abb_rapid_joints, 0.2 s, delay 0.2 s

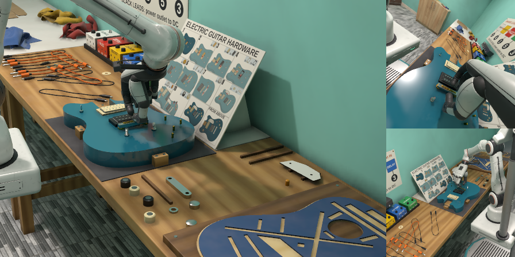R joints 29 11 110 3 99 -160, 455 -90 877, -2 4 -100, 1 100 4, 11, tips 24 44 155, 25 90 157, 9 62 105, -14 57 93, -30 56 84. Torso joints 381. Base. Camera -66 -1515 1520, 40 82 -41, 90 -43 2
MoveAbsJ [29.2,11.1,109.9,3.2,99.0,-160.1], vmax, fine, tool0;
g_MoveTo 11.1;
Set_thumb [24.5,43.6,155.0];
Set_index [24.5,90.1,156.9];
Set_middle [9.2,61.9,104.6];
Set_ring [-13.9,57.2,93.4];
Set_little [-30.5,55.8,84.0];
Set_torso [380.6];
Set_base [0.0,0.0,0.0];

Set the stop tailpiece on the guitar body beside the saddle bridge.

MoveAbsJ [43.6,11.2,108.9,12.0,90.1,-146.2], vmax, fine, tool0;
g_MoveTo 12.8;
Set_thumb [24.5,42.4,154.9];
Set_index [24.1,91.2,156.9];
Set_middle [9.2,61.9,104.8];
Set_ring [-13.9,57.3,92.8];
Set_little [-30.2,55.8,84.1];
